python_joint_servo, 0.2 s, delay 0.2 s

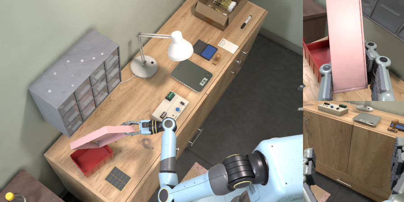R joints 15 36 53 -58 90 -116, 472 -356 151, 35 93 -7, 93 -34 17, 104. L joints -4 40 110 141 95 96, 382 633 265, 16 97 -19, 96 -11 26, 2. Torso joints 516. Camera -282 667 1720, 47 -12 -87, -17 -98 4
right.servo_j([0.263, 0.628, 0.922, -1.008, 1.570, -2.024])
right.gripper.move(0.104)
left.servo_j([-0.071, 0.696, 1.913, 2.456, 1.655, 1.679])
left.gripper.move(0.002)
torso.move(0.516)

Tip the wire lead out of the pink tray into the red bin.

left.servo_j([-0.138, 0.672, 1.913, 2.347, 1.680, 2.027])
left.gripper.move(0.000)
